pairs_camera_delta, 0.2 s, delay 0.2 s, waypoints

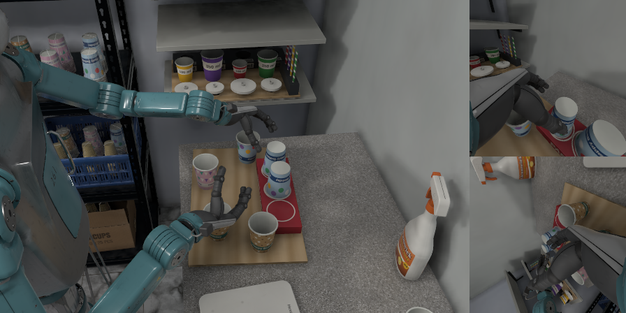R -1 59 948, 34 -87 35, 54 48 69, 87, tips 15 -4 124, 21 98 125, 4 98 125. L 88 -55 1196, 63 74 24, -45 60 -66, 88, tips 15 5 125, 21 -99 126, 4 -98 126. Base. Camera 1812, 1 -74 -67

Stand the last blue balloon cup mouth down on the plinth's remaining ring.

R: position x=-1 y=+0 z=+0 rotation rx=-0.5 ry=-0.4 rz=-0.3 grip=+1 thumb thumb_x=-1 thumb_y=-1 thumb_z=+0 index index_x=+0 index_y=+0 index_z=+0 middle middle_x=+0 middle_y=+0 middle_z=+0 | L: position x=-53 y=-25 z=+38 rotation rx=+0.0 ry=-5.2 rz=-5.2 thumb thumb_x=+0 thumb_y=-1 thumb_z=+0 index index_x=+0 index_y=+0 index_z=+0 middle middle_x=+0 middle_y=+0 middle_z=+0 | base forward=+0 left=+0 turn_left=+0.0
